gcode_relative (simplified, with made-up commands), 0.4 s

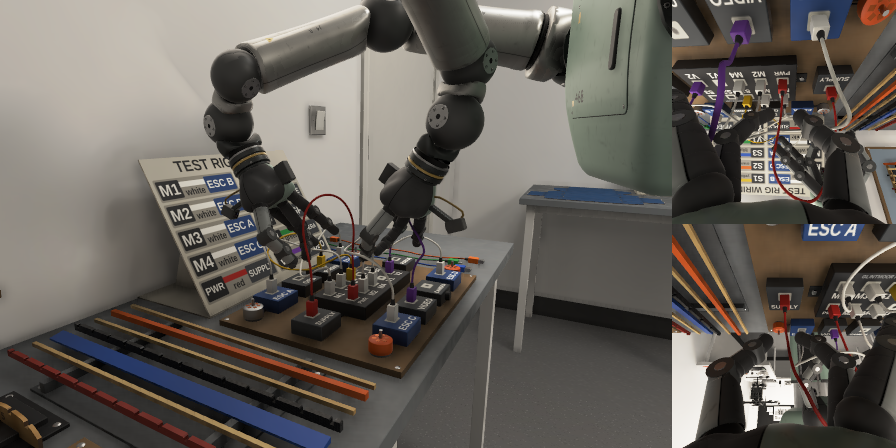R 519 -12 130, -51 14 -85, -21 -98 -4, 25, tips 0 -22 145, 23 103 129, 0 20 147, -23 103 129. L 408 -71 128, 48 -19 -85, 40 92 2, 21, tips 0 20 145, 23 -102 130, 0 -18 146, -23 -103 129. Base. Camera 311 599 317, 23 -95 -21, -97 -23 0

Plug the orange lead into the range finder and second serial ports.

T1 G91 G1 X1.1 Y-0.1 Z4.7 A0.0 B0.0 C0.0 S24.7
T2 G91 G1 X-0.4 Y2.6 Z2.2 A0.0 B0.0 C0.0 S20.7
